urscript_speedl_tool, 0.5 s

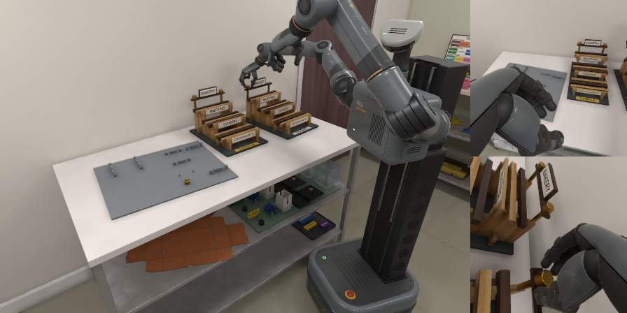R 65 506 1808, -5 99 15, -100 -4 -7, 27, tips 16 25 123, 25 68 124, 6 68 125, -13 40 66. L 163 206 980, 29 85 44, 90 -10 -41, 29, tips 17 -24 123, 26 -70 125, 6 -70 124, -15 -70 121. Base. Camera 728, -1 48 88, 100 3 0

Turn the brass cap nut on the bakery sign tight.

speedl(in_tool([-0.001, 0.000, 0.001, 0.00, 0.00, 0.00]), a=5) # right
rq_move(187) # right
set_thumb([0.001, 0.006, 0.002]) # right
set_index([0.001, -0.002, 0.000]) # right
set_middle([0.000, -0.004, 0.000]) # right
set_ring([0.000, 0.000, 0.000]) # right
speedl(in_tool([0.000, 0.000, 0.000, 0.00, 0.00, 0.00]), a=5) # left
rq_move(178) # left
set_thumb([0.000, 0.000, 0.000]) # left
set_index([0.000, 0.000, 0.000]) # left
set_middle([0.000, 0.000, 0.000]) # left
set_ring([0.000, 0.000, 0.000]) # left
set_base([0.000, 0.000, 0.000])
